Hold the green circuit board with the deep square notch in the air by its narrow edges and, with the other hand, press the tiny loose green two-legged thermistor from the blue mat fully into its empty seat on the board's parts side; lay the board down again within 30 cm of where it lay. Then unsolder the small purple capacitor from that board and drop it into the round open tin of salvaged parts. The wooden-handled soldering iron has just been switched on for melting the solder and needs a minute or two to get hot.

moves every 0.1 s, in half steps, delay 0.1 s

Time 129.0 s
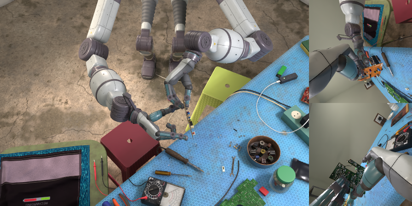C556 R525806435599495516516507402083t521486652i522625654m508555598e425838556 L526794449522541411597482516000t521452652i528436654m506435654e620821550

Rm500500496
hold
hold
hold
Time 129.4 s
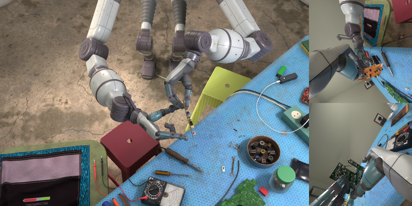C556 R525806435599495516516507402083t521486652i522625654m508554593e425838556 L526794449522541411597482516000t521452652i528436654m507435654e620821550

hold
hold
hold
hold
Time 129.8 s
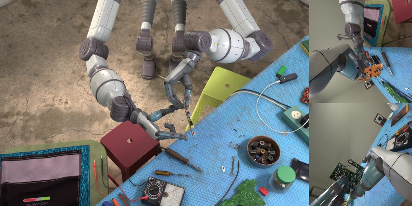C556 R525806435599495516516507402083t521486652i522625654m508554593e425838556 L526794449522541411597482516000t521452652i528436654m507435654e620821550

hold
hold
hold
hold
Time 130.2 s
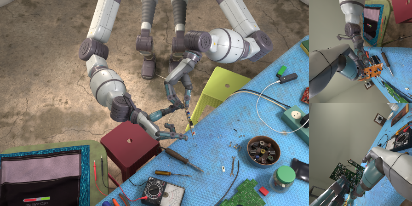C556 R525806435599495516516507402083t521486652i522625654m508554593e425838556 L526794449522541411597482516000t521452652i528436654m507435654e620821550

hold
hold
hold
Lt504472488m500510495
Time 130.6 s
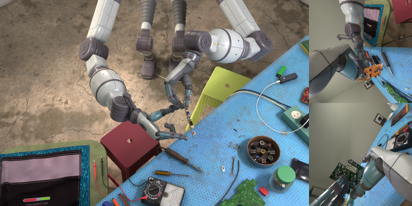C556 R525806435599495516516507402083t521486652i522625654m508554593e425838556 L526794449522541411597482516000t521452652i528436654m507435654e620821550

hold
hold
hold
hold
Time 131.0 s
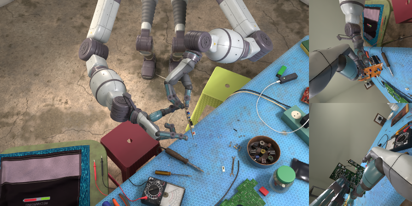C556 R525806435599495516516507402083t521486652i522625654m508554593e425838556 L526794449522541411597482516000t521452652i528436654m506436654e620821550

hold
hold
hold
hold
